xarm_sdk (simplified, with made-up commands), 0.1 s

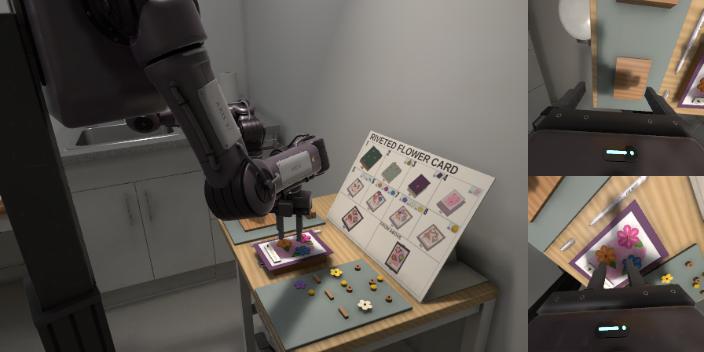R 403 -103 67, 1 0 -100, 60 -80 1, 36. L 457 126 87, 0 0 -100, -31 -95 0, 110. Base. Camera -127 -729 567, 55 75 -37, 79 -61 -6
right.set_servo_cartesian([402.7, -102.5, 66.6, 179.6, -0.3, 37.2])
right.set_gripper_position(279)
left.set_servo_cartesian([457.2, 125.6, 87.1, -179.9, -0.2, -18.1])
left.set_gripper_position(850)
base.move(0.0, 0.0, 0.0)

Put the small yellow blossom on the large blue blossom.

right.set_servo_cartesian([409.1, -146.0, 66.0, 179.7, -0.2, 27.9])
left.set_servo_cartesian([457.2, 124.9, 87.2, -179.8, -0.2, -18.1])
